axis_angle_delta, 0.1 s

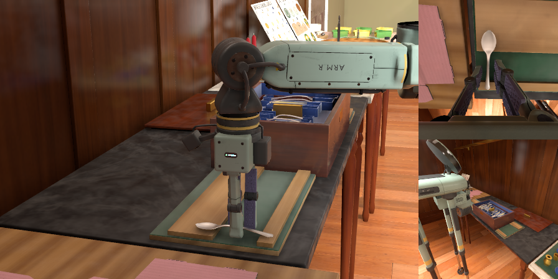R 496 542 817, 0 0 -100, 2 -100 0, 25. Base. Camera 265 1359 1197, 31 -91 -28, -95 -31 -2

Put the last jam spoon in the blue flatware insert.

position: 0.0 0.0 0.0; gripper: 0.0
